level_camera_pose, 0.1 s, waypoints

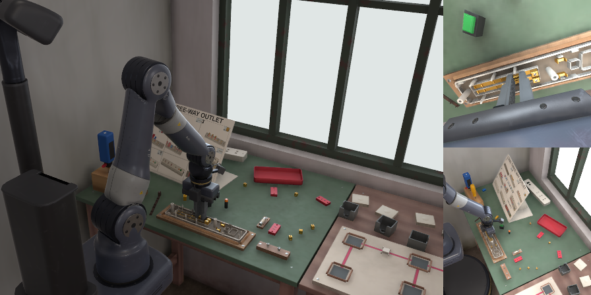R -45 845 1198, 0 100 0, 87 0 -49, 10. Base. Camera 882, 1 45 89, 100 -3 0
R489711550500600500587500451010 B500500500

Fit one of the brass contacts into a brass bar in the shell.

R489711549500600500587500451000
